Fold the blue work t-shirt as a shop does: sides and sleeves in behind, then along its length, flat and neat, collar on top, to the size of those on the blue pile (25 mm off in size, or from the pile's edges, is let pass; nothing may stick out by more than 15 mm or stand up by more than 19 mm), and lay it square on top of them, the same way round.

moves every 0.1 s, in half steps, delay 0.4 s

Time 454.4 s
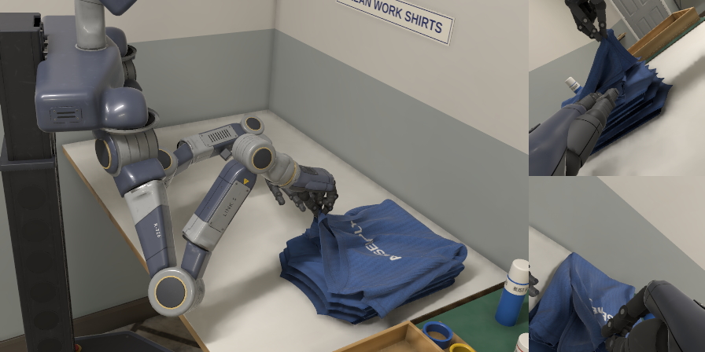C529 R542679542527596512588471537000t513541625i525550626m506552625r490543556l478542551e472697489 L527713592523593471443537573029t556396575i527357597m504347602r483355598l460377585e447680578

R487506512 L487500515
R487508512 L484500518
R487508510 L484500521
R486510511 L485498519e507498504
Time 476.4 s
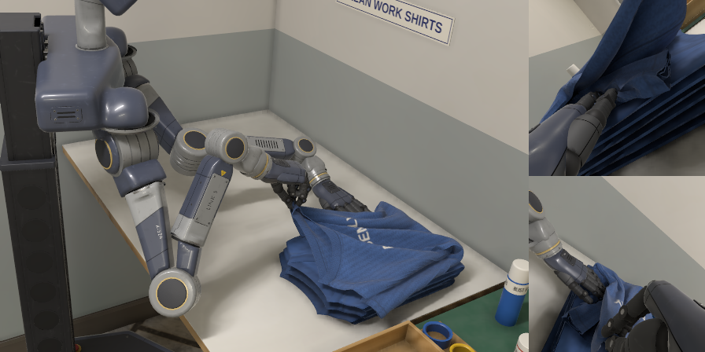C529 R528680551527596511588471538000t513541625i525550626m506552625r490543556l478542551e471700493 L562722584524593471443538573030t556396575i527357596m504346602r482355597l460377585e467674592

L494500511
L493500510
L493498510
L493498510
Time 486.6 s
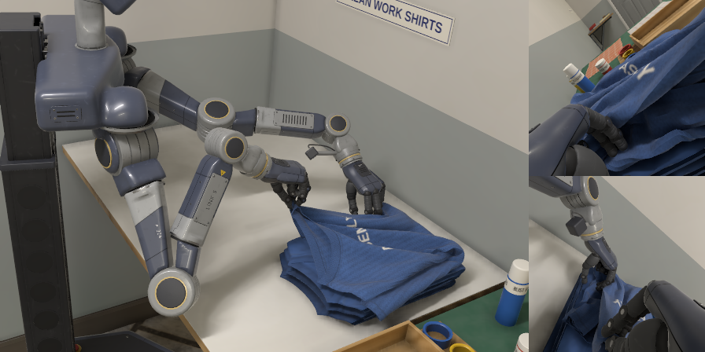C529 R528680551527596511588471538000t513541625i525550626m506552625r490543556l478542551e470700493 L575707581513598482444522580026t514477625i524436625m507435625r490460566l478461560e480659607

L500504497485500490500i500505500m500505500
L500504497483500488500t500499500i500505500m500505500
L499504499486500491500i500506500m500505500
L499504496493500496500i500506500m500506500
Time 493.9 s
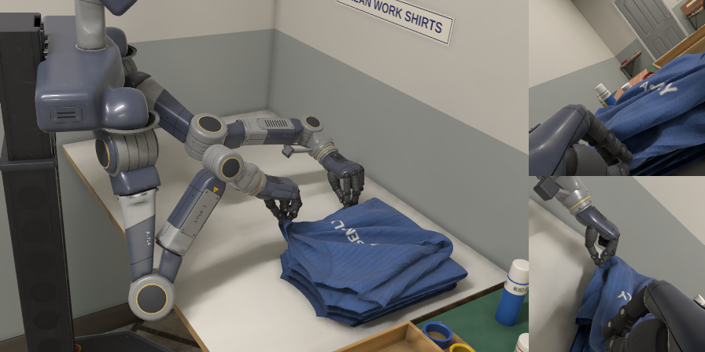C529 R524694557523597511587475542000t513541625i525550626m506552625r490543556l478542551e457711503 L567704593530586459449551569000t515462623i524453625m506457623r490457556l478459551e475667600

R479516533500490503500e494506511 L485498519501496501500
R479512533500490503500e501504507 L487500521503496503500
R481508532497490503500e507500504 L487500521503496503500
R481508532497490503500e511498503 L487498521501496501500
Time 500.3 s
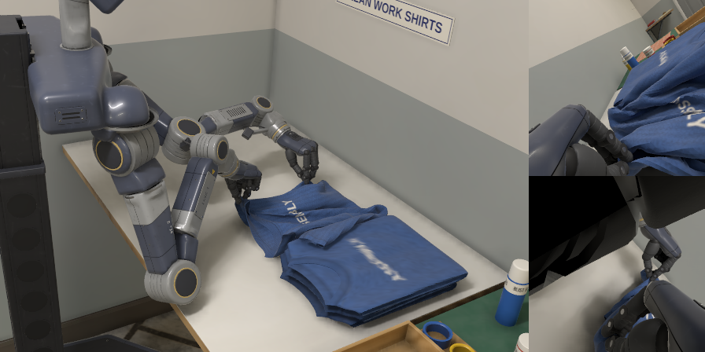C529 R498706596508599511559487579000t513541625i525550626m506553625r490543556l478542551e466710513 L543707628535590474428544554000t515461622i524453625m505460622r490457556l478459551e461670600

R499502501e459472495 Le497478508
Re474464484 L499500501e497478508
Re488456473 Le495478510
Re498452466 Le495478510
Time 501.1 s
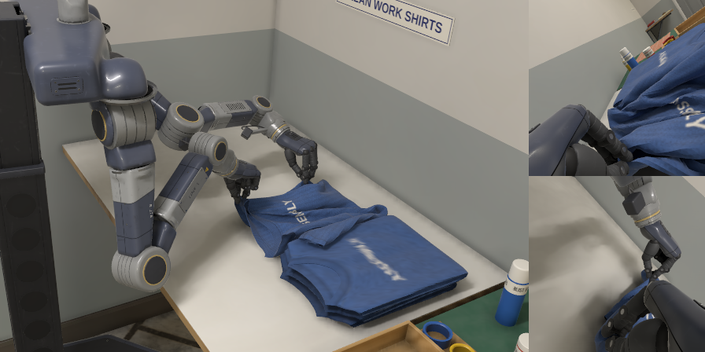C529 R498705596508599511559487579000t513541625i525550626m506553625r490543556l478542551e451699510 L543707628535590474428544554000t515461622i524453625m505460622r490457556l478459551e459662602

Re503476489 L497498500e498488507
R497498500 Le500490506
L497496500
hold
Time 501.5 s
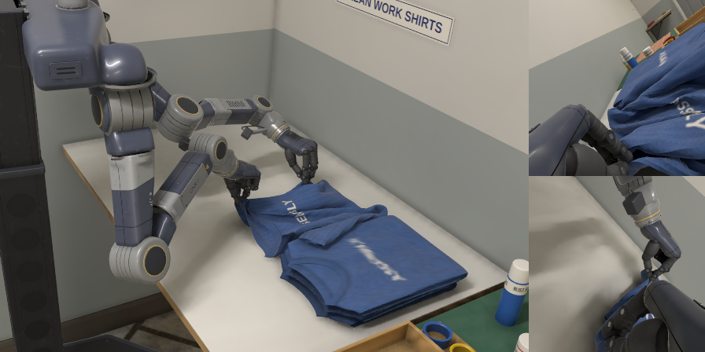C529 R498705596508599511559487579000t513541625i525550626m506553625r490543556l478542551e452690503 L543707628535590474428544554000t515461622i524453625m505460622r490457556l478459551e459657603

L497498500
hold
hold
hold
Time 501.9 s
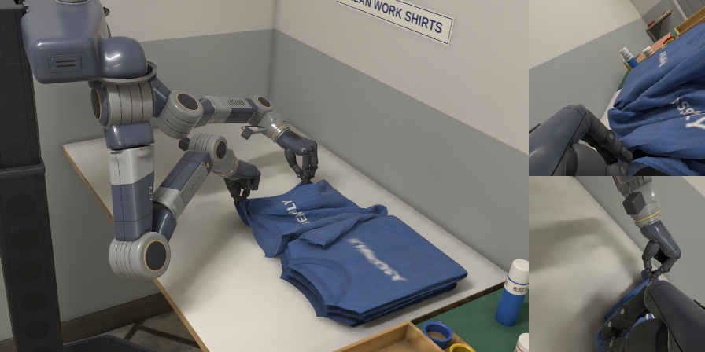C529 R498705596508599511559487579000t513541625i525550626m506553625r490543556l478542551e452686501 L543707628535590474428544554000t515461622i524453625m505460622r490457556l478459551e458655604

B495499506
B482495521
B467491538
B460489547
B462490544
B473493530
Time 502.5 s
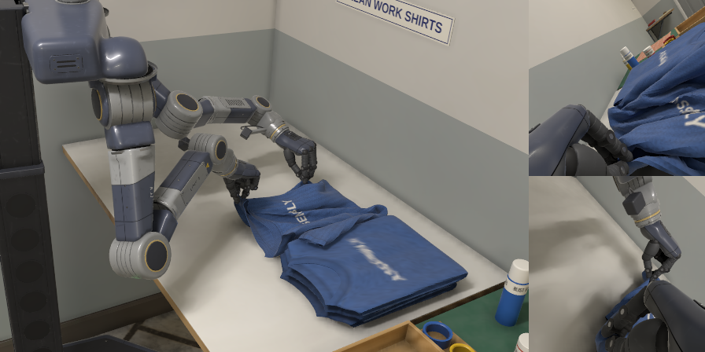C529 R497705596508599511558487580000t513541625i525550626m506553625r490543556l478542551e452686501 L541707629535590474427544553000t515461622i524453625m505460622r490457556l478459551e457655604

hold
hold
hold
hold
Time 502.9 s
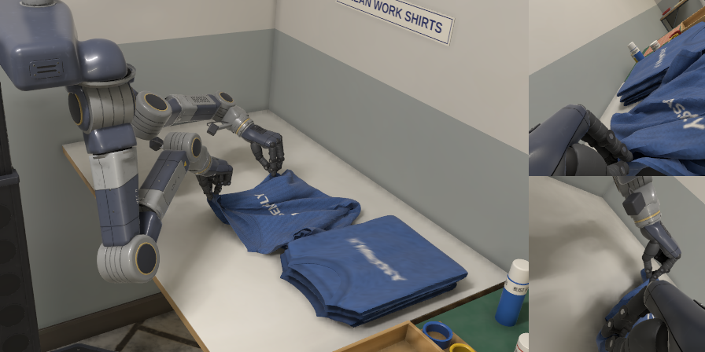C529 R478704596507599512547486587000t513540625i525550626m506553625r490543556l478542551e449686497 L518705634539590479422544543000t515461622i524453625m505460622r490457556l478459551e441655600

hold
hold
hold
hold
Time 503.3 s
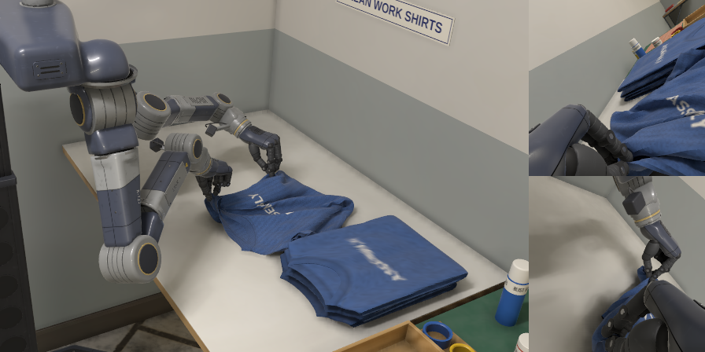C529 R480706598506599511547487587000t513540625i525550626m506553625r490543556l478542551e448686497 L519707636538590479421544542000t515461622i524453625m505460622r490457556l478459551e438655600

hold
hold
hold
hold
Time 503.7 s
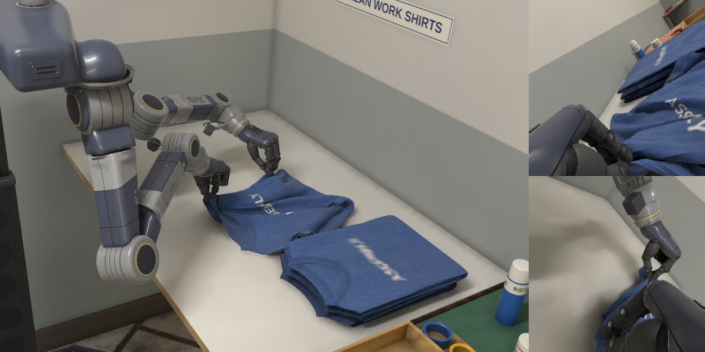C529 R478705597507599512547486587000t513540625i525550626m506553625r490543556l478542551e448686497 L518706635539590479421544543000t515461622i524453625m505460622r490457556l478459551e438655599

hold
hold
hold
Le489522505
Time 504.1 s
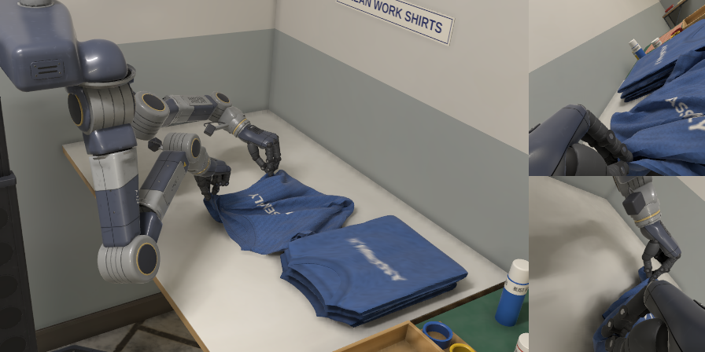C529 R479705597507599512547487587000t513540625i525550626m506553625r490543556l478542551e448686497 L518706635539590479421544543000t515461622i524453625m505460622r490457556l478459551e438655599

Le476540509
Le473544512
Le474540516
Le472540520
Le471538522
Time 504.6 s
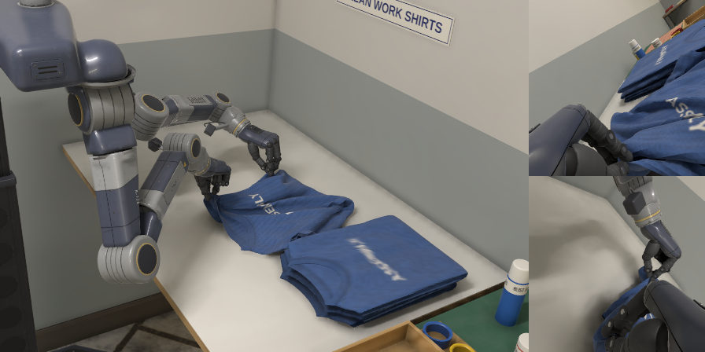C529 R479705597507599512547487587000t513540625i525550626m506553625r490543556l478542551e448686497 L519706635539590479421544543000t515461622i524453625m505460622r490457556l478459551e437657599

Le472534523
Le474532525
Le475530526
Le475526529
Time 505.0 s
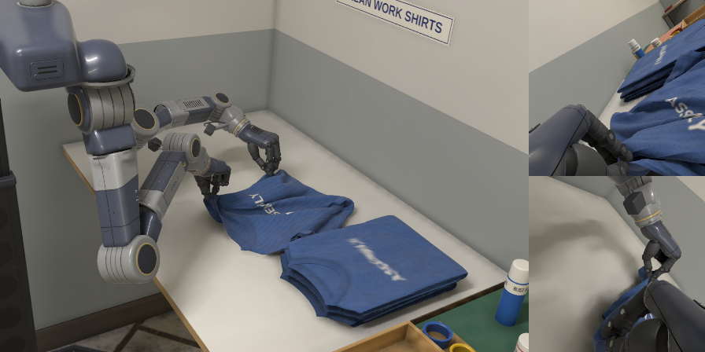C529 R479705597507599512547486587000t513540625i525550626m506553625r490543556l478542551e448686497 L518706635538590479421544543000t515461622i524453625m505460622r490457556l478459551e431666602

Le475522529
R493502507 L494500505
R490504515 L491504514e491508520
R487506521500502500500 L488504519500500500500
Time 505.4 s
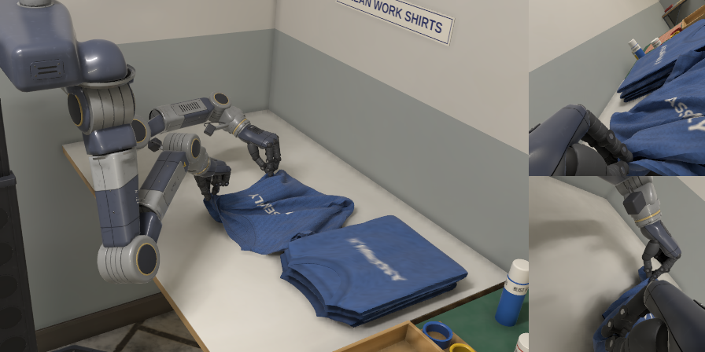C529 R479705597507599512547487587000t513540625i525550626m506553625r490543556l478542551e448686497 L518706635538590479421544543000t515461622i524453625m505460622r490457556l478459551e425674607

R485506525 L485506522
R482508528 L485504525
R481508529501502499500 L484506526501500501500
R481508532 L482506528
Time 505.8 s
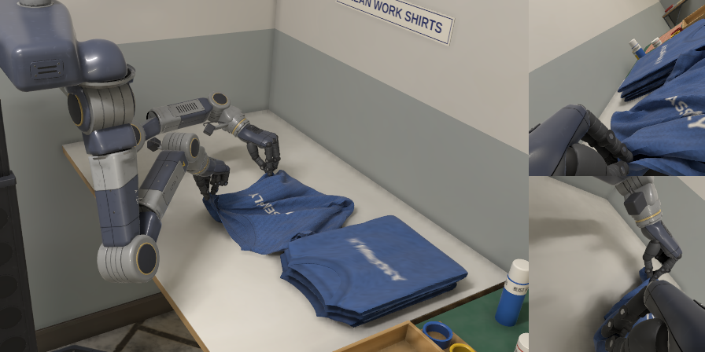C529 R478706599507599512547487587000t513540625i525550626m506553625r490543556l478542551e447687499 L518707637539590479421544543000t515461622i524453625m505460622r490457556l478459551e421677612

R479510533500502500500 L482508528
R478510535500502500500 L482508531501502501500
R478510535 L481508532
R478510538500502500500 L481506535
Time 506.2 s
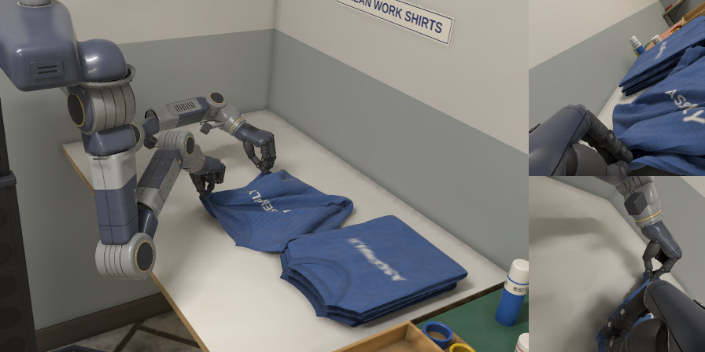C529 R474707605507599512548486587000t513540625i525550626m506553625r490543556l478542551e445689505 L515709642538590480420543543000t515461622i524453625m505460622r490457556l478459551e421677615

R476508539 L481506535501500501500
R476508539501502499500 L479508533
R476510539 L479508533501498501500
R476510539e455498545 L479508533500496503500
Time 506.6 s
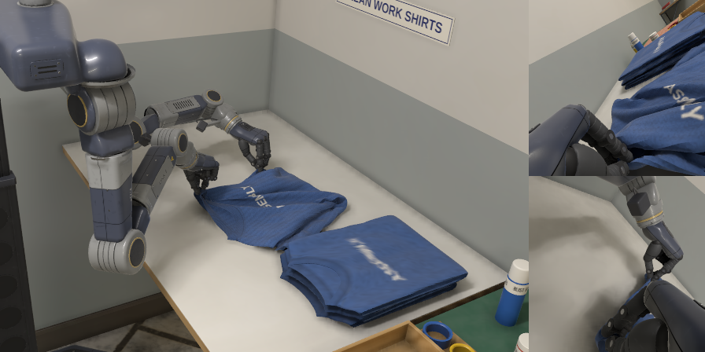C529 R470710612507599512549486586000t513540625i525550626m506553625r490543556l478542551e438692513 L511711649537591480420542544000t515461622i524453625m505460622r490457556l478459551e421677619

R476508539500496500500e459496544 L479508533500496503500
R476508539 L479508533501496501500
R476508539501496499500 L479508533501494501500
R475508537501494499500 L479508533501494501500
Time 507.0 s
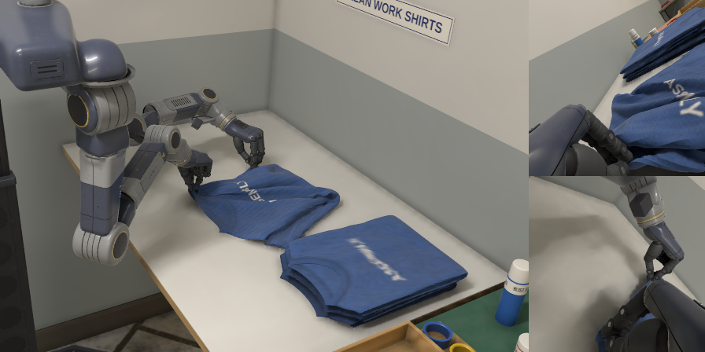C529 R465712621507599512550486585000t513540625i525550626m506553625r490543556l478542551e427693523 L507713656536591481420541544000t515461622i524453625m505460622r490457556l478459551e420677623

R476508536 L481506532501494501500
R479508533500496500500 L481504529501496501500
R481506532500496500500 L482504528501496501500
R481506532500496500500 L484504526501496501500
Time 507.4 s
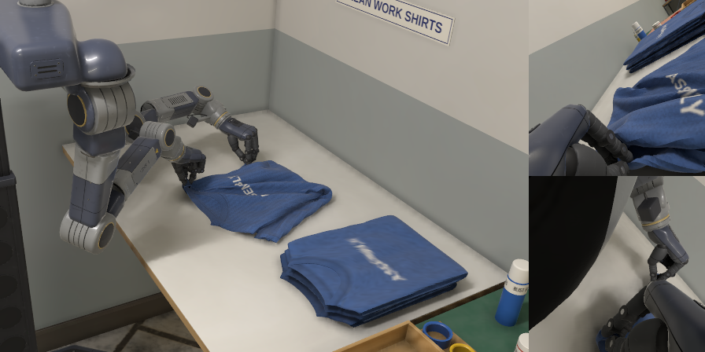C529 R460714630507599512548486587000t513540625i525550626m506553625r490543556l478542551e419692532 L502715664535592482418540541000t515461622i524453625m505460622r490457556l478459551e419677626

R481506529501496499500e491492525 L482506525501496501500
R482504525e494494520 L485504522500496500500
R484504524501498501500e492492521 L487502521500496500500
R485504522501496501500 L487502518501496501500
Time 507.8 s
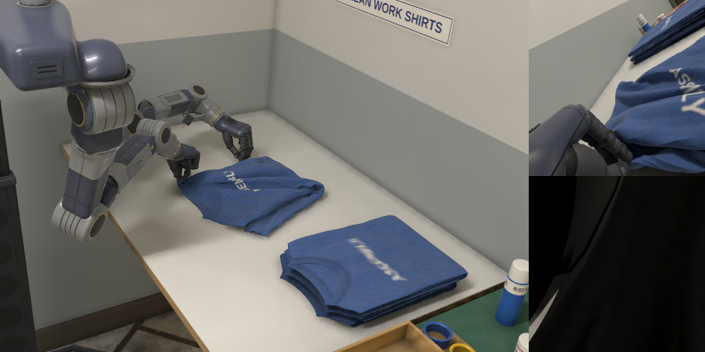C529 R456716638507599512545486588000t513540625i525550626m506553625r490543556l478542551e413690539 L498716671535592484416539538000t515461622i524453625m505460622r490457556l478459551e419677629

R487504518 L490502515
R493502510 L494500508
hold
hold
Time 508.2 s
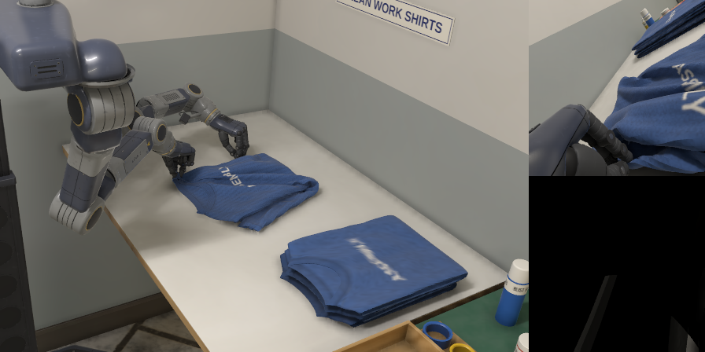C529 R452717644506599513543486589000t513540625i525550626m506553625r490543556l478542551e411688543 L495718677535592485415538536000t515461622i524453625m505460622r490457556l478459551e418677631

hold
R497498497
hold
L499498496
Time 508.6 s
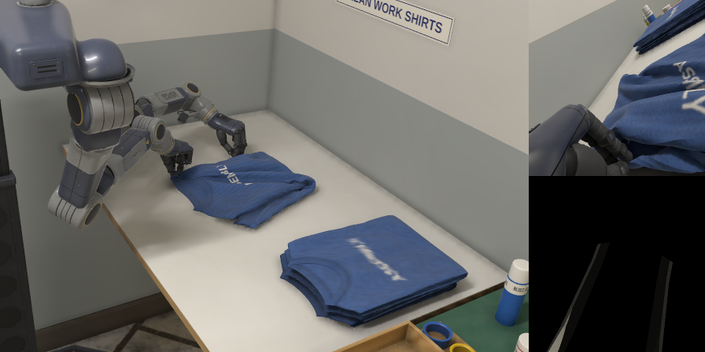C529 R450718647506599513542486590000t513540625i525550626m506553625r490543556l478542551e409687546 L494718679535593486414537535000t515461622i524453625m505460622r490457556l478459551e418676633

hold
hold
L500498497
hold
Rt504519493i497491497m499494497 Lt504471486i493515492m499508494l500500501
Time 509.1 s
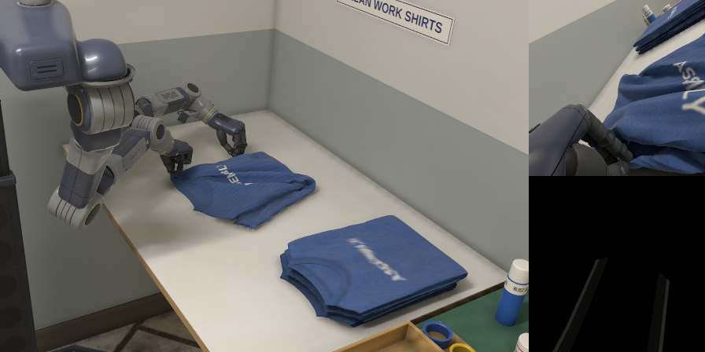C529 R450718647506599513542486590000t513540625i525550626m506553625r490543556l478542551e409687545 L494718679535593486414537535000t515461622i524453625m505460622r490457556l478459551e418676633

R497500497t503505497i499503500m500504499r500498502l500499501 L497498497501498501500t502487494i498501498m501493500r500502504
R496500496t502488499i500516500m500515500r500498507l501498504 L493498498501498504500t500509501i500484501m502476504r500504505l501502504
R496500493t502480500i500521501m501519501r500498506l501498505 L493498498501500504500t499521503i499477501m501473504r500502509l501502507
R496498493t501477500i499519500m500517501 L493498501501500504500t499526504i498478500m501480503r500501506
R497498491t500487500i499511499m500509500r500500502 L493498501501500504500t500515502m499486501r500499504
R496498490t500496500i499504499m500502500r500500502l500500502 L493498501503500503500t500504500i499495500r500500502l500500502
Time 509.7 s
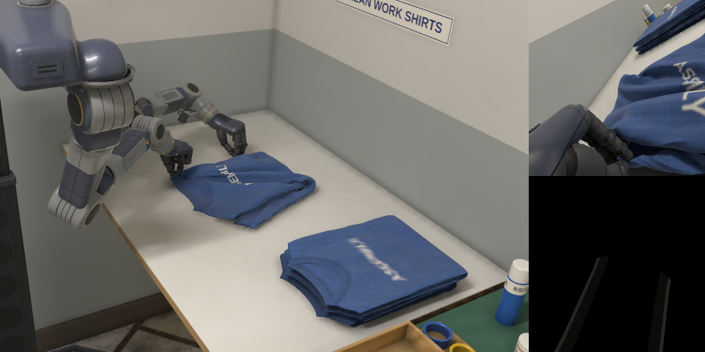C529 R450718647506599513542486590000t513541625i525551626m506554625r490542556l478542551e409687545 L494718679534593486414537534000t515459622i526451625m505458622r490457557l478459551e418677632

R498496489r500500502 L491496503504500504500
R498490489r500500502l500500502 L489494502
R498480489r500500502 L487488504501498504500
R499470487500502500500r500500502l500500501 L484486504
